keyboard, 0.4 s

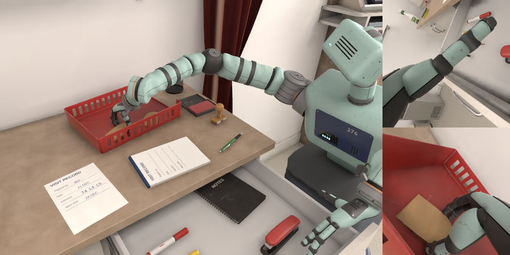R -244 576 842, -3 100 2, -80 -4 60, 52, tips 13 4 105, 18 69 105, 3 67 105. L 312 547 359, 4 98 -22, 96 2 29, 81, tips 104 -16 34, 30 -111 91, 4 -117 95. Camera 1493, 0 57 82, 100 0 0

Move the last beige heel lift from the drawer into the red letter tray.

R> z2 thumb 0 -8 -1 index 0 5 0 middle 0 4 1
